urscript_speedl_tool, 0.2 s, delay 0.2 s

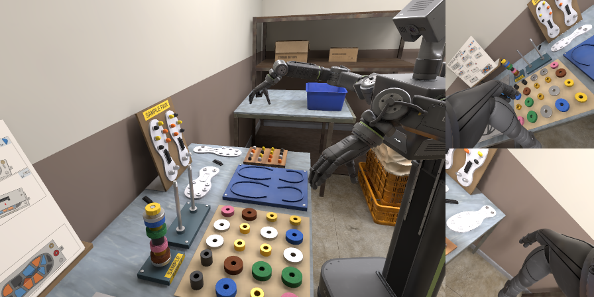R 187 354 1413, 0 100 0, -96 0 27, 81, tips 13 -11 103, 20 89 104, 5 90 105, -9 33 56, -18 33 50. L 251 333 555, 0 100 0, 100 0 2, 81, tips 13 10 103, 18 -89 104, 3 -90 105, -11 -90 102, -24 -88 86. Base. Camera 572, -1 40 92, 100 3 0

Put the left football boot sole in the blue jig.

speedl(in_tool([0.000, 0.000, 0.000, 0.00, 0.00, 0.00]), a=5) # right
rq_move(0) # right
set_thumb([0.000, 0.000, 0.000]) # right
set_index([0.000, 0.000, 0.000]) # right
set_middle([0.000, 0.000, 0.000]) # right
set_ring([0.000, 0.000, 0.000]) # right
set_little([0.000, 0.000, 0.000]) # right
speedl(in_tool([0.000, 0.000, 0.000, 0.00, 0.00, 0.00]), a=5) # left
rq_move(0) # left
set_thumb([0.000, 0.000, 0.000]) # left
set_index([0.000, 0.000, 0.000]) # left
set_middle([0.000, 0.000, 0.000]) # left
set_ring([0.000, 0.000, 0.000]) # left
set_little([0.000, 0.000, 0.000]) # left
set_base([0.186, 0.264, -0.01])
